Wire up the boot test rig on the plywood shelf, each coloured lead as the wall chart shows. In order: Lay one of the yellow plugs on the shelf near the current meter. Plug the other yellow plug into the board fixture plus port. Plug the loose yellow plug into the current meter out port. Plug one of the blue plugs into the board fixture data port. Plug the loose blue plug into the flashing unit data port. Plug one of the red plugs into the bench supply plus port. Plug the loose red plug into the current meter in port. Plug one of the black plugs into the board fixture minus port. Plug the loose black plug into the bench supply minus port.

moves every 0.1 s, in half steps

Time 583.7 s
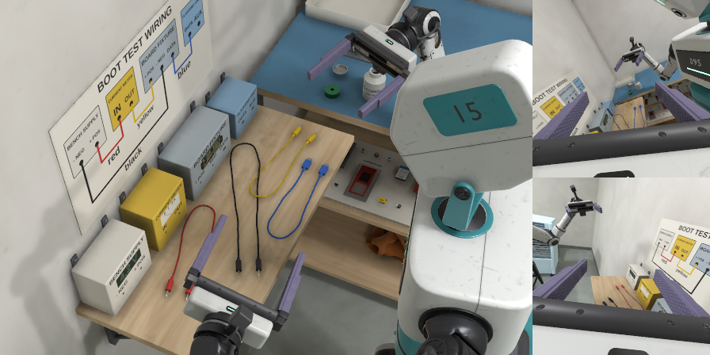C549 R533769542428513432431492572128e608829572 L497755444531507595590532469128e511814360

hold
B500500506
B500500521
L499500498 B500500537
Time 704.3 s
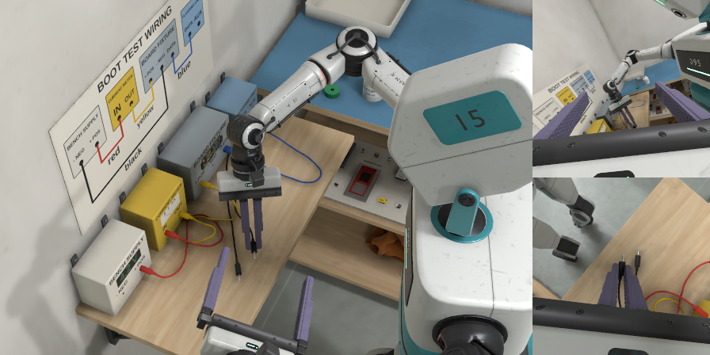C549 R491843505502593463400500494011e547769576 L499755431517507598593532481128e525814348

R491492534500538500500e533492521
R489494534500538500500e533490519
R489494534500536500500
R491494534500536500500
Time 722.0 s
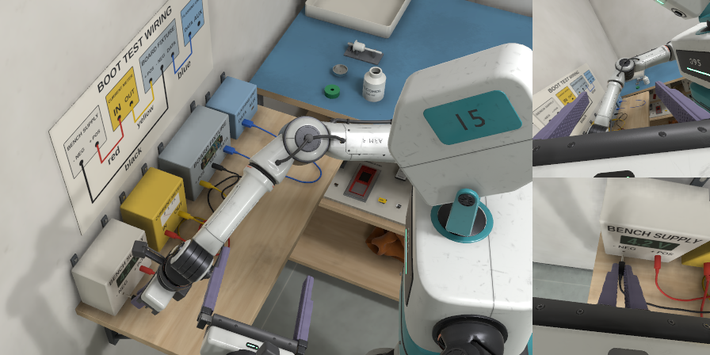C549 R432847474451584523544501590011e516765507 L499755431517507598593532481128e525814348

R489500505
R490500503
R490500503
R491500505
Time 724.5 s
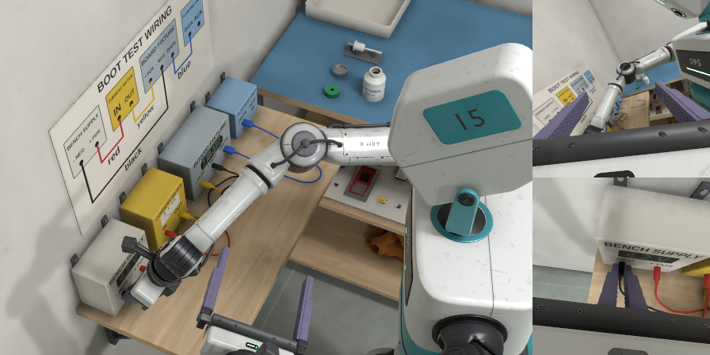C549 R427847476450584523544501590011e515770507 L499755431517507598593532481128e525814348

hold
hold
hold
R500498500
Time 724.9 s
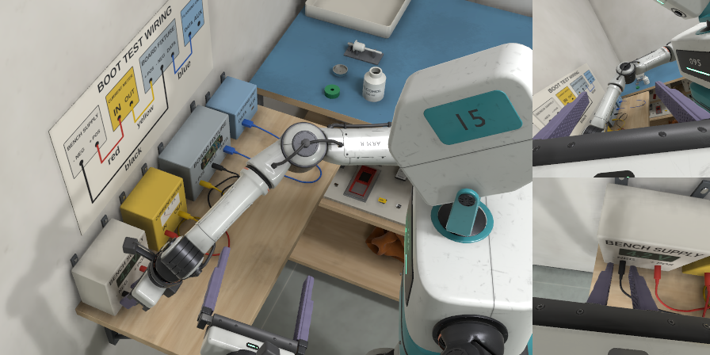C549 R427847476450584523543501590030e515770507 L499755431517507598593532481128e525814348

R504488499
R512474497500500500506
R524458497499500498500
R534444500499500496526
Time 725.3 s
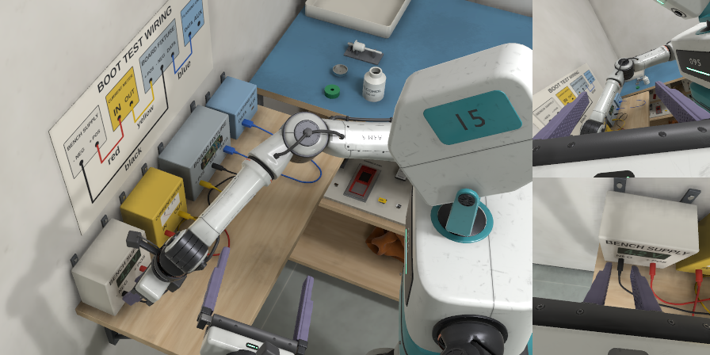C549 R431840475451584523543501590047e516765509 L499755431517507598593532481128e525814348

R548436509498500494500
R563434521498500492536
R574434530495500491500
R579436535495500489536
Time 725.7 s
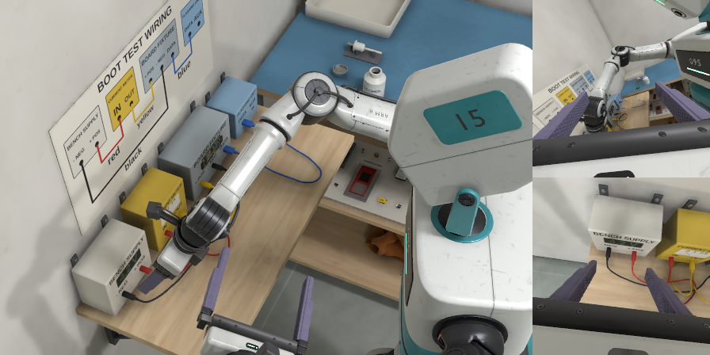C549 R445825480455587520543501590104e520751521 L499755431517507598593532481128e525814348

R575442534496500487500e534446559
R565448531497502488514
R548462521498502492500
R529478514498500494500
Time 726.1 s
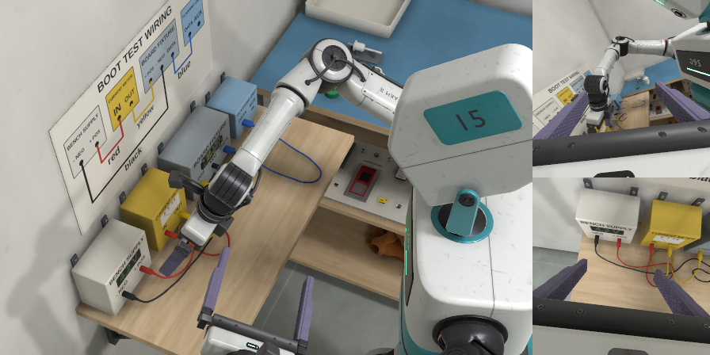C549 R457815485460590518543501590128e527742533 L499755431517507598593532481128e525814348

R512492507
hold
hold
R500500500
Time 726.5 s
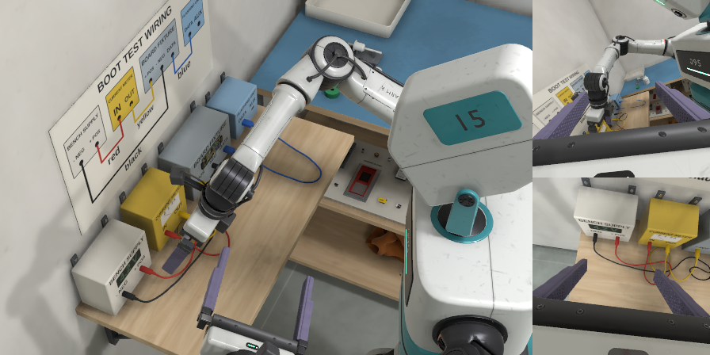C549 R458815486461590518543501590128e527741534 L499755431517507598593532481128e525814348

hold
hold
hold
hold
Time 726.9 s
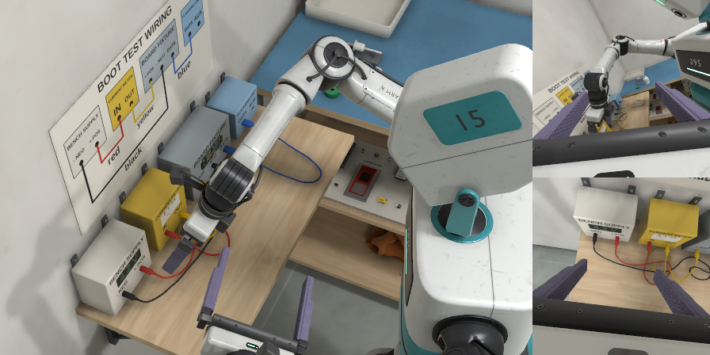C549 R458815486461590518543501590128e527741534 L499755431517507598593532481128e525814348

hold
hold
hold
hold
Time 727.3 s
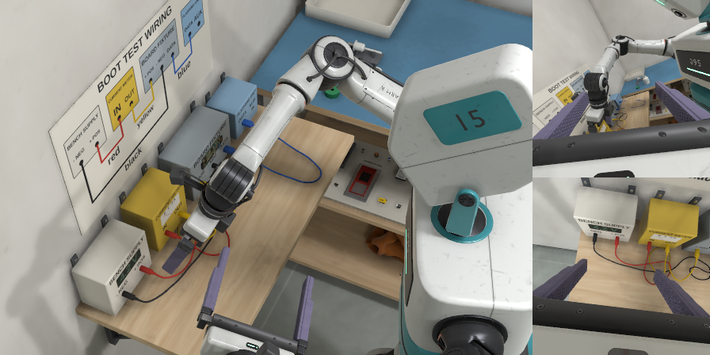C549 R458815486461590518543501590128e527741534 L499755431517507598593532481128e525814348

done
